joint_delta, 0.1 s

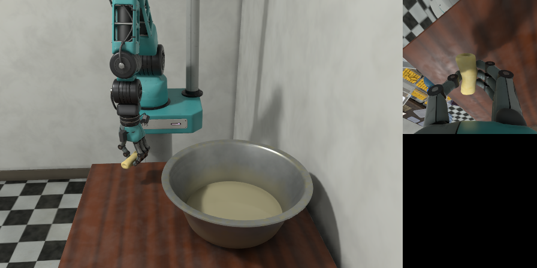R joints 7 35 134 -1 11 -70, 364 -39 88, 0 1 -100, 46 89 1, 20, tips 0 -18 122, 19 17 123, 0 17 123, -19 16 123. Camera 1384 80 709, -88 8 -47, 8 100 2

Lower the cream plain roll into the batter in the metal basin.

R463457470500573537485t500502499i500498500m500498499r500499499
